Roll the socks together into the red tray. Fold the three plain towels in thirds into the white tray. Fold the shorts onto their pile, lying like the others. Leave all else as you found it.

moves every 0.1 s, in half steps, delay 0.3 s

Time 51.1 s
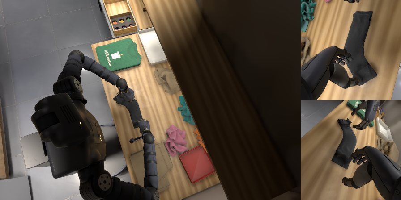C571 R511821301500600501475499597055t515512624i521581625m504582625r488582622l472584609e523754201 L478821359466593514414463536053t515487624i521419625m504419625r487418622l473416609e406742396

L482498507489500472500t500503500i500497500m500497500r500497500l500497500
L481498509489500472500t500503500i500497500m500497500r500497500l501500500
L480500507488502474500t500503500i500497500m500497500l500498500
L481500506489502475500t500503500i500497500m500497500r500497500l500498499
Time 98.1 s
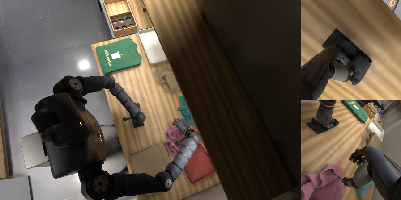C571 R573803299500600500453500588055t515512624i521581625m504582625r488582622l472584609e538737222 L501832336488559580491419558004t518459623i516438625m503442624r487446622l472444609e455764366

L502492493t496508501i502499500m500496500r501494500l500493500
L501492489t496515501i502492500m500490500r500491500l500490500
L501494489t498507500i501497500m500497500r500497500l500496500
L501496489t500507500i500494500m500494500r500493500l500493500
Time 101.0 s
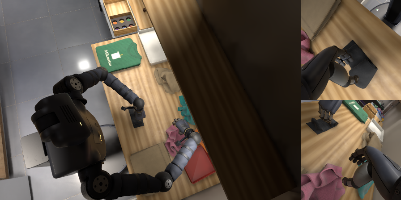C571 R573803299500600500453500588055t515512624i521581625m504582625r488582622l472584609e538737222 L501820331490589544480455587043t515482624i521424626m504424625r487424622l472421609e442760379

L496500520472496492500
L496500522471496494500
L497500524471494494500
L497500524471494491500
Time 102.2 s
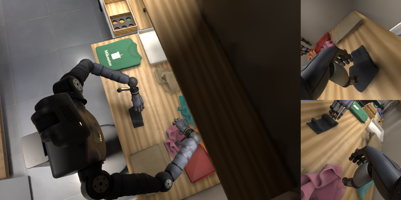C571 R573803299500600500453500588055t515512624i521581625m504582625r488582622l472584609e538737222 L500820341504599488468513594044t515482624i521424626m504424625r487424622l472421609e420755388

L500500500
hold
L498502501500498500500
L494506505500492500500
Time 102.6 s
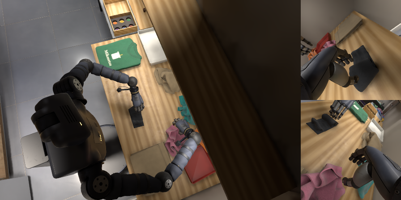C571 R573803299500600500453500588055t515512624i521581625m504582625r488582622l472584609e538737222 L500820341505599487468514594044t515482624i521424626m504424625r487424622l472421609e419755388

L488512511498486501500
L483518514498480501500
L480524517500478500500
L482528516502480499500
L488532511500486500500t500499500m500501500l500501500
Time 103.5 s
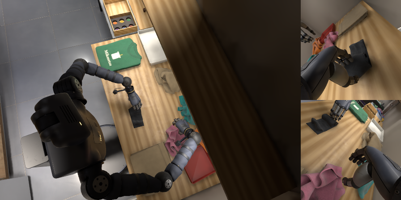C571 R573803299500600500453500588055t515512624i521581625m504582625r488582622l472584609e538737222 L495828346507599488451514586043t515482624i521424626m504424625r487424622l472421609e411754387

L498522501493500495500t501487497i500507499m500505499r500504500l500503500
L498514501495500497500t500505501i500499501m500501501r500497500l500497500
Li500498500
hold
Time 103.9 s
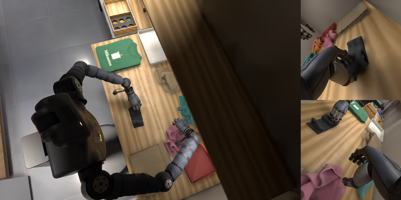C571 R573803299500600500453500588055t515512624i521581625m504582625r488582622l472584609e538737222 L495835346510598483450520584032t515474624i521428625m504426625r488429622l472427609e411757384

hold
Lm500501500
hold
Li500499501
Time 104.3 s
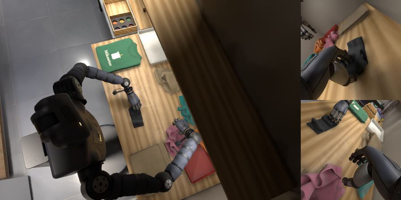C571 R573803299500600500453500588055t515512624i521581625m504582625r488582622l472584609e538737222 L495836346512597480450524584036t515478624i521427625m504427626r487427622l472425609e411759383

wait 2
Lt500498500i500502500m500503500r500503500l500502500
L499504498t500493499i500504499m500503499r500507500l500506500
L502504496t500497500i500503500m500503500r500503500l500503500
L502504496t500493498i500504499m500503499r500504500l501505500
L502504496t502479493i500512497m500507498r500503500
L502504496t504464485i499520494m500511497l500504500
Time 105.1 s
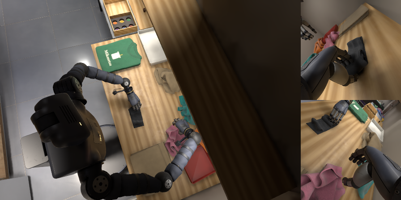C571 R573803299500600500453500588055t515512624i521581625m504582625r488582622l472584609e538737222 L495835346512597480450524584033t515477624i521428625m504428625r487429622l472427609e411759383

L502504496t504467485i499520494m500511497r500502500
L502502496i499517495m500509498r500504500l500504500
L500502494t503479489i500519494m501508498r500504500l500504500
L502502493t503478488i500520493m501508498r500504500l500504500
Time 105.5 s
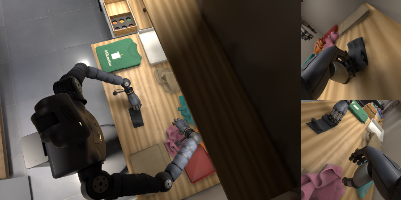C571 R573803299500600500453500588055t515512624i521581625m504582625r488582622l472584609e538737222 L496835345512597480450523584005t517456618i521438623m504435623r488434622l473432609e411759383

L502502493t503476487i499521492m501509497r500504500l500504500
L502504493t502475486m500509497r500504500l500504500
L502504493i498522492m500509497
L502502496r500503500l500502500
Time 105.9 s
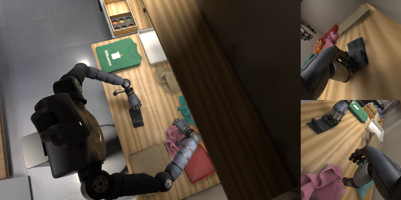C571 R573803299500600500453500588055t515512624i521581625m504582625r488582622l472584609e538737222 L496835344512597480450523584001t518455619i522438624m505439623r488438622l472437609e412759383

Lt503474485i500524491m500510496l500502500
L502504499r500502500
Lt504473484i502524490m501510496r500502500l500502500
Li503525490m501510496
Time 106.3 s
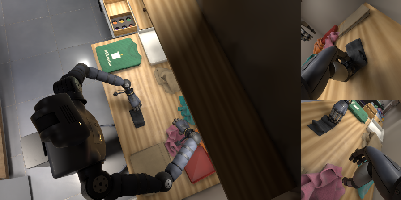C571 R573803299500600500453500588055t515512624i521581625m504582625r488582622l472584609e538737222 L497835343512597480450523584000t517454620i519438625m504440624r488442622l472441609e412759383

Lt504472484
L497504500m500510496r500501500l500501500
Li499525489
Lt503472483i499526489m501511495r500502500l500501500
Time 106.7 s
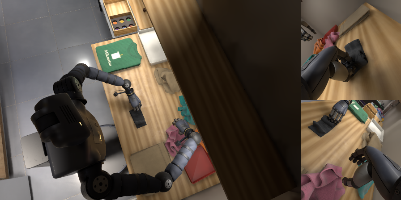C571 R573803299500600500453500588055t515512624i521581625m504582625r488582622l472584609e538737222 L497835343512597480450523584000t518454620i522438625m504441624r487444622l472443609e412759383

L500504500504500502500l501501500
L500500500508500503500t502472484m501510496
L497498497512500508500t501471482m500511495l500501500
L498494494518502511500t501470482i495526489
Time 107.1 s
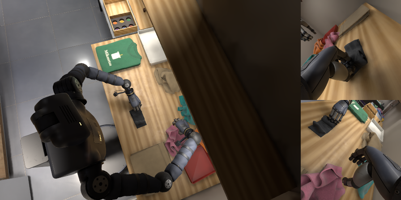C571 R573803299500600500453500588055t515512624i521581625m504582625r488582622l472584609e538737222 L497835343512597480450523584000t518454620i521438626m504442624r487446622l472444609e412759383

L501488492523504514500l500501500
L502486490527504516500r500501500
L505484490529504518500i497527488
L505484488529504515500t502469481m501510495l500501500
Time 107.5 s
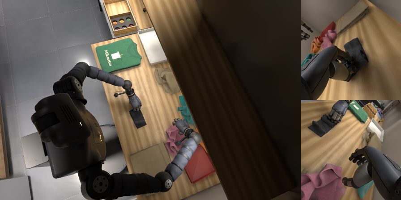C571 R573803299500600500453500588055t515512624i521581625m504582625r488582622l472584609e538737222 L497834343507599488450514585000t520455621i524438626m504443625r487447622l472445609e414758385

L505482485529506515500
L506482479529508515500
L507482475529508515500
L509484471529510515500
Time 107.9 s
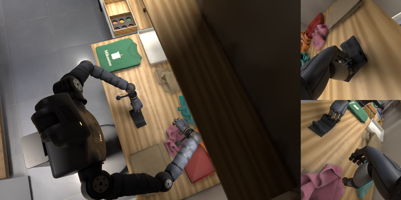C571 R573803299500600500453500588055t515512624i521581625m504582625r488582622l472584609e538737222 L497831341495600509452490587000t518454621i520438626m504444624r488448622l472446609e420757386

L511488470529512512500r500501500
L509496468529512512500
L508502469529512512500i500528488
L508506469529512512500
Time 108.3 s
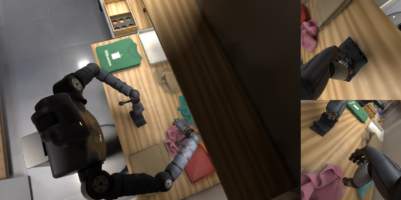C571 R573803299500600500453500588055t515512624i521581625m504582625r488582622l472584609e538737222 L498827337486594530460467585000t518454621i520438626m504445624r488448622l472446609e431759383

L506510471528512510500
L506512471529512509500m501510496
L506514473531512508500
L506514476532510509500t503468481
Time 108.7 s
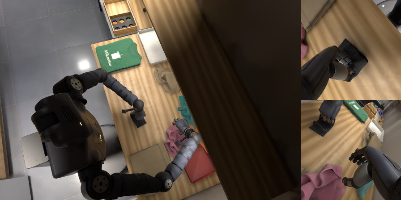C571 R573803299500600500453500588055t515512624i521581625m504582625r488582622l472584609e538737222 L500827332481584551471446579000t518454621i519439626m504445624r488449622l472446609e444762375

L504516480531508508500l500501500
L504514480524506506500t503467480i500528488m501510495r500501500
L504512483515504502500
L504510486508500501500
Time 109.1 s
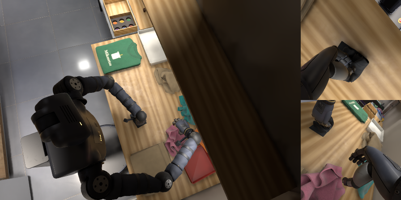C571 R573803299500600500453500588055t515512624i521581625m504582625r488582622l472584609e538737222 L502829327481569570482428567000t518455622i519439626m504446624r488449622l472446609e455765364

L501506492504500502500l500501500
Li496528487
Lm500510495
hold
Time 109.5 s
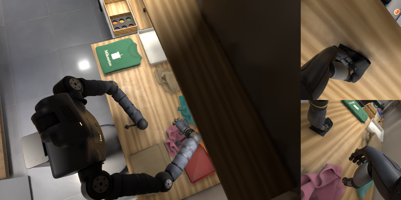C571 R573803299500600500453500588055t515512624i521581625m504582625r488582622l472584609e538737222 L503831324481558579486419557000t520455622i523439627m505446625r488450622l472447609e460766356

L500502500
Lt501466479
Lr500501500
hold
hold
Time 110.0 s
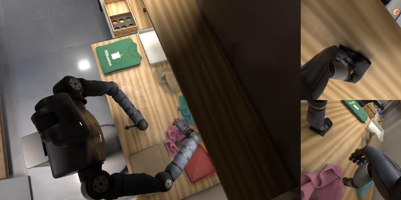C571 R573803299500600500453500588055t515512624i521581625m504582625r488582622l472584609e538737222 L503832323481558579487419556000t521455622i523439627m504447624r488450622l472448609e460766356

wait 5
L500498500t500470482i496526489m501508496r500499500l500499500
L499496498t497485493i497517494m500503498r500495500l500496500
L500492497t495508501i497501498m500491500r500489500l500487500
L500492497t494510502i498502498m499495500r500492500l500493500
L500492494t495520502i499493499m500486501r500491499l500488500
L501492492t497513502i500496500m500495501r500495500l500496500
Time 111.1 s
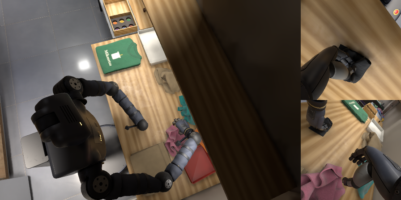C571 R573803299500600500453500588055t515512624i521581625m504582625r488582622l472584609e538737222 L503831323481558579487419556000t520455622i522439627m504446625r488448622l472446609e460766356

L504494489t499512500i500491500m500491500r500490500l500491500
L504494489t500502500i500497500m500498500r500494500l500496500
L504494489t501504500i500494500m500495500r500492500l500493500
L504494489t501502500r500496500
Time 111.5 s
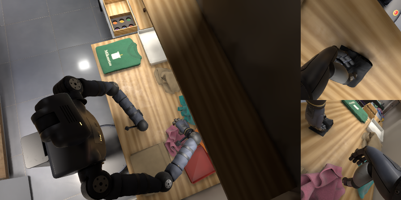C571 R573803299500600500453500588055t515512624i521581625m504582625r488582622l472584609e538737222 L503830321481558579487419556023t514473625i521436625m504434625r488437621l472434609e461766355

L502494490499500498500t500503500i500496500m500496500r500496500l500495500
L501492492496500498500t500502500i500497500m500497500r500497500
L501490492492500499500t500503500i500497500m500497500r500497500l500497500
L502490493489500496500t500503500i500497500m500497500r500497500
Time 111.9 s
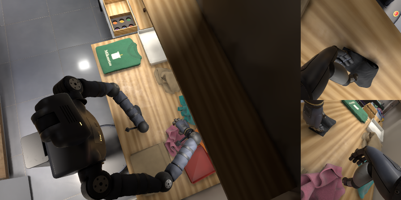C571 R573803299500600500453500588055t515512624i521581625m504582625r488582622l472584609e538737222 L504828319481558579487419557033t515477625i521429625m504429625r487429622l472427609e462766353

L502490496489500496500
L499490496487500498500t500502500l500499500
L500492497489500499500
L500494497493500498500
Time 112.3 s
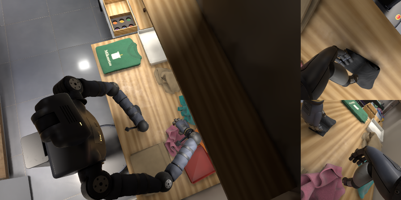C571 R573803299500600500453500588055t515512624i521581625m504582625r488582622l472584609e538737222 L504827317482563575485423562040t515480625i521426625m504426625r487425622l472423609e461766355

hold
hold
hold
L500496500494500500500
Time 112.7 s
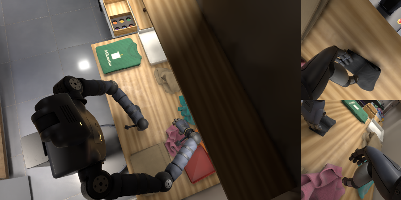C571 R573803299500600500453500588055t515512624i521581625m504582625r488582622l472584609e538737222 L504825316483569571484427567042t515482625i521425625m504425625r487424622l472423609e460766357

L500492503490498498500i500499500m500499500r500499500l501499500
L498488504483498496500
L498486507478498496500t500501500
L498484510473498494500
L496484511472498492500
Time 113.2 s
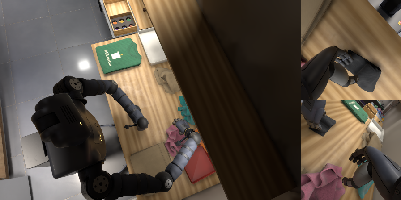C571 R573803299500600500453500588055t515512624i521581625m504582625r488582622l472584609e538737222 L504824316483571568483430569042t515482625i521425625m504425625r487424622l472422609e459766359

L496484511472498492500
L496488511471498494500
L498492513471496494500
L498496515472496492500
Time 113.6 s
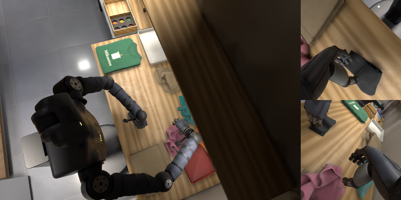C571 R573803299500600500453500588055t515512624i521581625m504582625r488582622l472584609e538737222 L504822318486583553479445581043t515482625i521424625m504424625r487423622l473422609e452765366

L496496517472498492500
L495498518471498491500
L494500521471498491500
L494500521471498494500
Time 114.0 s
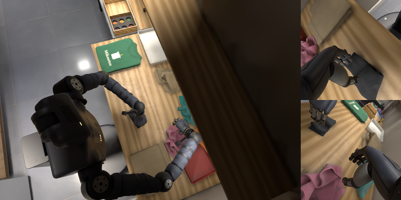C571 R573803299500600500453500588055t515512624i521581625m504582625r488582622l472584609e538737222 L504820320490593534474464590043t515482625i521424625m504424625r487423622l473422609e443764374

L494500524471498494500
L495502525472498492500
L494502524474498491500
L496500522476498491500
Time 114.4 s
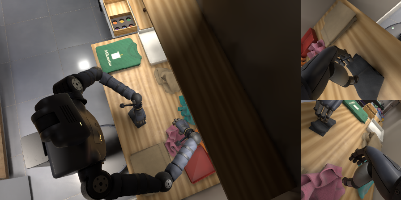C571 R573803299500600500453500588055t515512624i521581625m504582625r488582622l472584609e538737222 L503820323496599513472486595043t515482625i521424625m504424625r487423622l473422609e433762379

L495502518482498495500
L498502513489498496500
hold
L500500500497500500500
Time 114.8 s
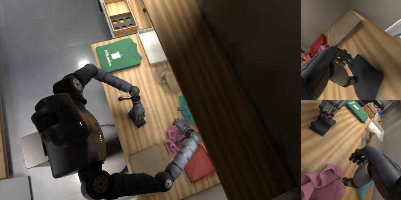C571 R573803299500600500453500588055t515512624i521581625m504582625r488582622l472584609e538737222 L502820327502600493470507595043t515482625i521424625m504424625r487423622l473422609e425760383

hold
hold
L495500507503494500500t500502500i500498500m500498500r500498500l500498500
L491500514504486502500t500504500i500496500m500496500r500496500l500496500
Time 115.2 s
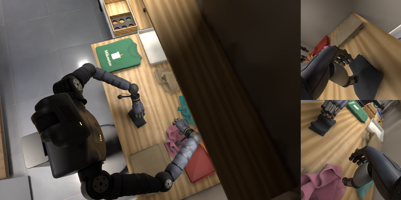C571 R573803299500600500453500588055t515512624i521581625m504582625r488582622l472584609e538737222 L502820329504599488470513594043t515482625i521424625m504424625r487423622l473422609e423759383

L486502520507476502500t500506500i500494500m500495500r500494500l500494500
L484506527508470503500t501503500i500497500m500497500r500497500l500497500
L481510530508468503500t501506500i500494500m500494500r500494500l500497500
L481512530507468505500t500503500i500497500m500497500r500497500l500497500
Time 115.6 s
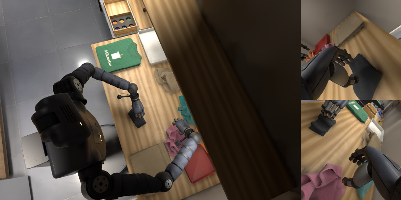C571 R573803299500600500453500588055t515512624i521581625m504582625r488582622l472584609e538737222 L501821330504599489465512593047t514484625i521422625m504422625r487422622l473420609e421759384

L484516524505472503500t500506500i500495500m500494500r500495500l500494499
L490520519504478502500t500503500m500497500l500496500
L493522514503486500500t500503500i500497500m500497500r500497500l500499500
L495522507i500499500r500499500l500500501
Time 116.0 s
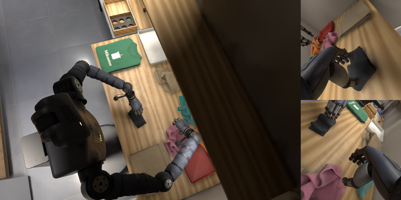C571 R573803299500600500453500588055t515512624i521581625m504582625r488582622l472584609e538737222 L497822336503600496444505583059t515490625i521416625m504416625r487415622l473414609e412756386

L498526501499498498500
L500532500t500499500i500501500r500501500l500499500
L500534500497500497500t500494500i500503500m500502500r500506500l500505500
L500534500496500495500t500498500i500502500r500502500l500501500
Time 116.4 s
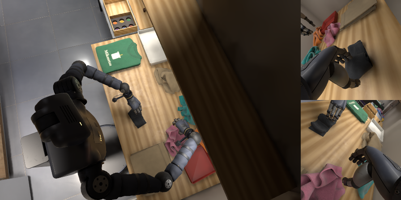C571 R573803299500600500453500588055t515512624i521581625m504582625r488582622l472584609e538737222 L495827339502600498435503576066t515494625i521413625m504413625r487412622l473412610e409756385

L500528500496500495500t500492500i500505500m500503500r500505500l500505500
L498520501497500497500t500502500i499500500m500501500r500498500l500498500
Li500499500l500498500
L498510501
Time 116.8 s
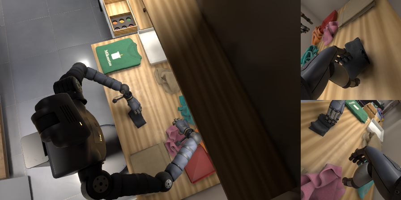C571 R573803299500600500453500588055t515512624i521581625m504582625r488582622l472584609e538737222 L495834339504600496435506576061t515490625i521415625m504414625r487416622l473414609e409759383

hold
hold
hold
Lm500500501
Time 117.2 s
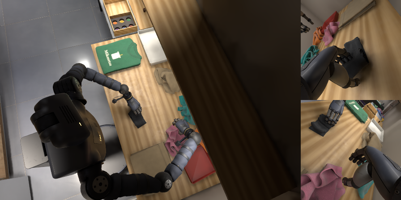C571 R573803299500600500453500588055t515512624i521581625m504582625r488582622l472584609e538737222 L495836339507600494435509575062t515492625i521415625m504414625r487414622l472412609e409759382

L497506503
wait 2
Li500500501
L498506501
L500506500t500497500i500503500m500501500r500506500l500506500
L502506499t501483498i500510499m500505499
L502506496t500496500i500504500m500505500
L502506496t500499500i500501500m500501501r500503500l500502500
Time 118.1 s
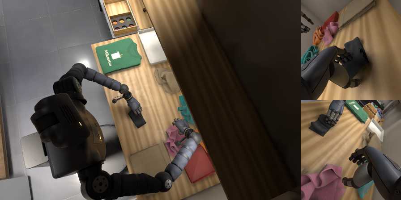C571 R573803299500600500453500588055t515512624i521581625m504582625r488582622l472584609e538737222 L495835339507600493435510575063t515492625i521414626m504414625r487414622l472412609e409759382

L503506497t500490498i500509499m500505500r500505500l500505500
L502506496t502470493i499517498m500509499
L503506495t504458485i499524495m500513498r500504500
L503506497t504467487i499523495m500513498r500506500l500505500
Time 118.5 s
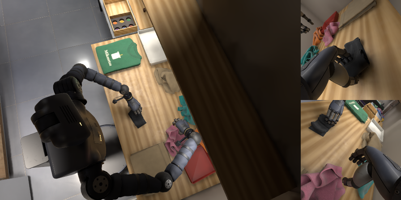C571 R573803299500600500453500588055t515512624i521581625m504582625r488582622l472584609e538737222 L496835338507600494435509575051t515485624i521419625m504418625r487420622l473418609e409759382

L503506497t502481492i500519495m500511498r500508500l500508500
L500506497t501493498i500515496m500508499r500509500l500509500
L500508497t500498501i500512498m500506500r500507500l500507500
L502508496t499504503i500508499m500504501r500506500l500505500
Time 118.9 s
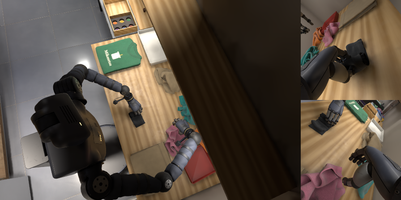C571 R573803299500600500453500588055t515512624i521581625m504582625r488582622l472584609e538737222 L497835337507600494435509575008t517454616i520433624m504429623r487425622l473423609e410760381

L503506495t500493498i500513497m501506500l500504500
L503506495t501486494i499515496m501507499r500504500l500504500
L503508495t503474486i499520493m500510497r500503500
L503506495i499521492r500503500l500502500
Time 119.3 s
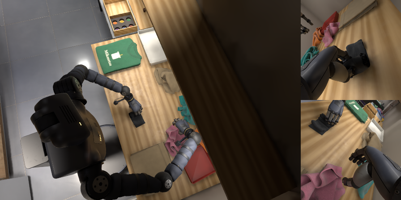C571 R573803299500600500453500588055t515512624i521581625m504582625r488582622l472584609e538737222 L498835336507600494435509575006t517456620i521436624m504434624r487435622l472434609e411761381

L502506496t503474485m500510496r500503500l500502500
L502506496t503474485i499522491m501510497l500502500
Lt503473485r500503499l500502500
Li498523491l500502500
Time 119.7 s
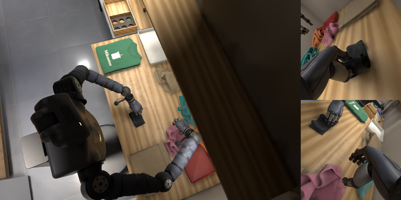C571 R573803299500600500453500588055t515512624i521581625m504582625r488582622l472584609e538737222 L499835335506600494435509575003t517456620i521438625m504438624r487439622l472438609e412762380

Lm500510496
L499504498t503472484i498524491m500511496r500502500
Lt503472484i499524490l500501500
L500506500i498524490m501511496r500503500
Lt502471483i496524490m501512496l500502500
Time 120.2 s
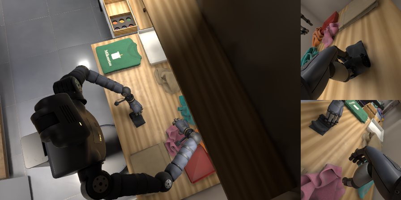C571 R573803299500600500453500588055t515512624i521581625m504582625r488582622l472584609e538737222 L499835335506600494435509575003t517456620i521437625m504439624r487442622l472441609e412762380

hold
Lt502470483
Li497525490r501502499
Lm501512495
Lt503470482i500526489l500501500
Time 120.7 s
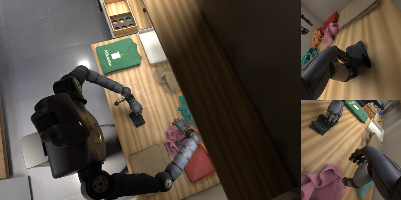C571 R573803299500600500453500588055t515512624i521581625m504582625r488582622l472584609e538737222 L499835335506600494435509575002t518456621i523438626m504440625r487444622l472443609e412762380

Lt504469482r500502500
hold
hold
L500502500504502505500
L502496499507502508500
